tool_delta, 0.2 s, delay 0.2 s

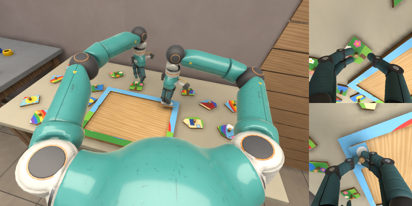R 96 498 531, 1 100 1, -50 1 -87, 3, tips 0 -11 145, 12 9 147, -12 8 147. L -54 498 696, 0 100 0, 46 0 -89, 30, tips 0 24 145, 12 -23 146, -12 -23 146. Base. Camera 1325, 4 70 71, 100 -6 0

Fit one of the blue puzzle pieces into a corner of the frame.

R498502508499500501497t500501500i500500500m500499500 L500500500500500500499t500499500i500500500m500500500 B500500500
